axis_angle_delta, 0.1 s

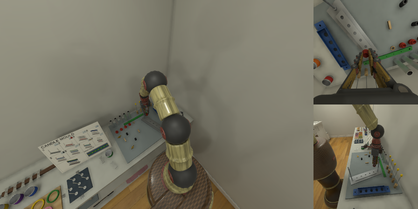R 625 -163 158, -1 0 -100, 33 95 0, 19. Base. Camera 42 143 1054, 52 -39 -76, -60 -80 0

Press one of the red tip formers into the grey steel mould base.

position: -0.1 -0.1 -4.8; rotation: -0.30 -0.95 0.00 0.4; gripper: 1.1
base: 0.0 0.0 0.0
